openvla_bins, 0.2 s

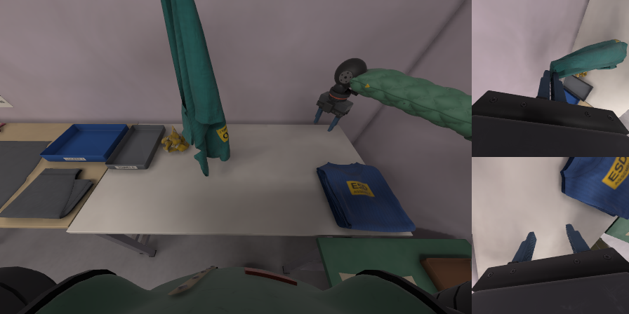R 380 -143 682, 0 65 76, 56 63 -54, 60. L -148 -448 257, 0 -9 100, -2 100 9, 4. Base. Head 0 49. Camera 724, 0 -65 -76

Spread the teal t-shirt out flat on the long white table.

128 128 128 128 128 128 139 142 105 111 138 129 127 0 128 128 128 128 128
